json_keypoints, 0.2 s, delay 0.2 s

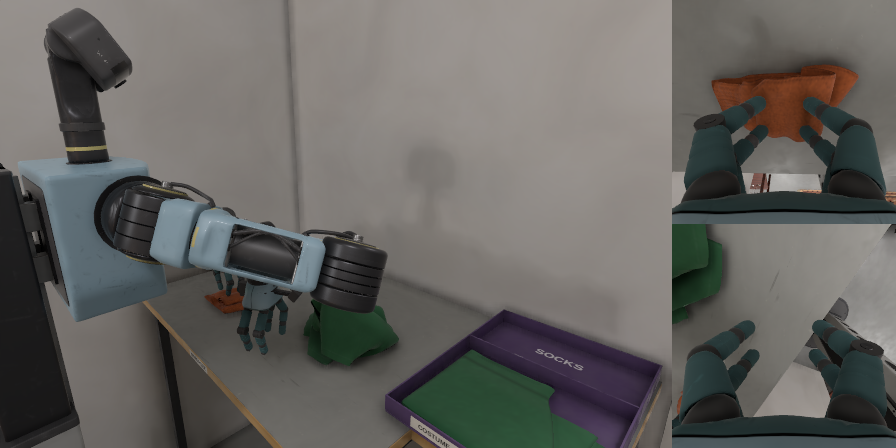R 289 -139 116, 0 0 -100, -91 -42 0, 59, tips 19 -38 131, 19 37 131, -19 37 131, -19 -37 131. L 419 264 59, 0 3 -100, -6 -100 -3, 38, tips 18 28 131, 19 -26 131, -19 -26 131, -19 26 131. Base. Camera -105 -785 574, 66 70 -27, 72 -69 -3
{"right": {"points": [288.5, -139.8, 235.7, 324.4, -122.7, 115.8, 253.0, -155.7, 115.5], "thumb": [18.8, -37.5, 131.0], "index": [18.6, 37.3, 131.2], "middle": [-18.6, 37.4, 131.0], "ring": [-18.6, -37.4, 131.1]}, "left": {"points": [419.5, 260.6, 178.5, 417.5, 235.1, 57.7, 420.9, 292.6, 59.3], "thumb": [18.3, 27.6, 130.7], "index": [18.6, -26.3, 130.7], "middle": [-18.6, -26.3, 130.9], "ring": [-18.6, 26.3, 130.7]}, "base": [0.0, 0.0, 0.000]}

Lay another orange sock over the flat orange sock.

{"right": {"points": [288.3, -139.7, 235.6, 324.4, -122.6, 115.8, 252.5, -155.8, 115.5], "thumb": [18.8, -37.4, 131.1], "index": [18.6, 37.7, 131.2], "middle": [-18.6, 37.5, 131.1], "ring": [-18.6, -37.1, 131.1]}, "left": {"points": [421.5, 278.5, 171.6, 418.1, 238.6, 55.4, 421.3, 291.2, 49.3], "thumb": [18.3, 25.7, 130.9], "index": [18.6, -23.8, 130.8], "middle": [-18.6, -23.4, 131.0], "ring": [-18.6, 23.7, 130.8]}}
